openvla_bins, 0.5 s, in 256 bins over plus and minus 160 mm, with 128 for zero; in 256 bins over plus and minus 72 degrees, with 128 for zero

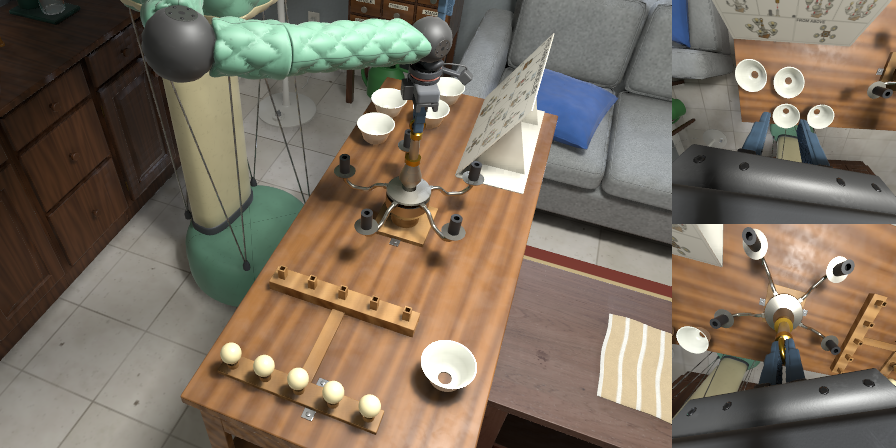R 184 -221 1323, -2 70 71, 9 71 -70, 6. L 297 -572 1606, -1 70 72, -52 61 -60, 38. Camera 1101, 1 -70 -72

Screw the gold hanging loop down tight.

128 128 128 128 198 200 0 128 128 128 128 128 128 89
